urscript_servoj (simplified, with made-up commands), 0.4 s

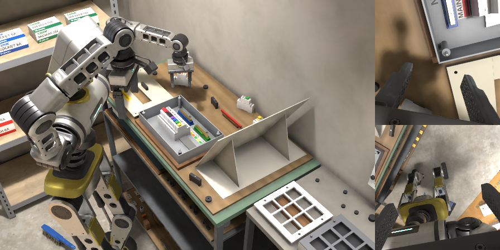R joints 168 28 -122 80 -27 115 -133, 298 -167 533, 0 0 -100, 0 -100 0, 110. L joints 61 102 -64 113 94 -85 -61, 301 476 139, 0 0 -100, -96 -29 0, 64. Torso joints 468. Base. Camera 664 -1083 1281, -16 74 -66, 98 19 -3
right: servoj([2.9330, 0.4843, -2.1295, 1.3997, -0.4763, 2.0024, -2.3261])
right: rq_move(0)
left: servoj([1.0593, 1.7750, -1.1168, 1.9676, 1.6475, -1.4912, -1.0647])
left: rq_move(107)
set_torso([0.468])
set_base([0.000, 0.000, 0.0000])

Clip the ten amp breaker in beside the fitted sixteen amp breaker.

right: servoj([2.9326, 0.4846, -2.1297, 1.4029, -0.4769, 2.0001, -2.3254])
left: servoj([1.0523, 1.8332, -1.1889, 1.6161, 1.6921, -1.4488, -1.7343])
set_base([0.000, 0.000, -0.0002])
